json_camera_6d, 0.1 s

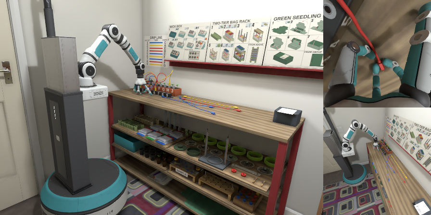R -187 -123 1880, 2 96 29, -80 18 -57, 23, tips 0 -20 133, 110 -36 132, 14 14 133, -14 13 133, -110 -36 132. Base. Camera 1173, 2 -96 -27
{"arm": {"position": [-0.187, -0.123, 1.880], "rotation": [0.602, 0.219, -0.768, -0.798, 0.184, -0.573], "gripper": 0.023, "thumb": [0.000, -0.020, 0.133], "index": [0.110, -0.036, 0.132], "middle": [0.014, 0.014, 0.133], "ring": [-0.014, 0.013, 0.133], "little": [-0.110, -0.036, 0.132]}, "base": [0.000, 0.000, 0.000]}

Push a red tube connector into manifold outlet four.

{"arm": {"position": [-0.188, -0.124, 1.880], "rotation": [0.602, 0.218, -0.768, -0.798, 0.184, -0.573], "gripper": 0.026, "thumb": [0.000, -0.022, 0.135], "index": [0.113, -0.036, 0.129], "middle": [0.010, 0.017, 0.133], "ring": [-0.011, 0.018, 0.135], "little": [-0.112, -0.037, 0.129]}, "base": [0.000, 0.000, 0.000]}
